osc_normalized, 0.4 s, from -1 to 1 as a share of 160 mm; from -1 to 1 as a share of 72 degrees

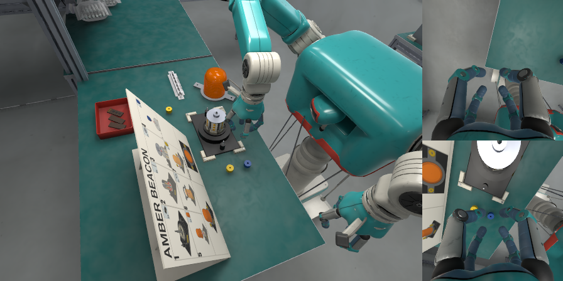R 436 -53 895, 0 -1 -100, -89 45 -1, 37, tips 0 -25 123, 25 0 123, 0 25 123, -25 0 123. L 400 289 932, -1 1 -100, 81 -58 -1, 36, tips 0 25 123, 25 0 123, 0 -25 123, -25 0 123. Camera 733 271 1398, -30 -51 -81, -90 42 7

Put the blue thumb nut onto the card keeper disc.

[-0.069, 0.301, -0.148, -0.001, 0.004, 0.532, 0.41, 0.000, 0.000, 0.000, 0.000, 0.000, 0.000, 0.000, 0.000, 0.000, 0.000, 0.000, 0.000, 0.000, 0.000, 0.000, 0.000, 0.000, 0.000, 0.43, 0.000, 0.000, 0.000, 0.000, 0.000, 0.000, 0.000, 0.000, 0.000, 0.000, 0.000, 0.000]
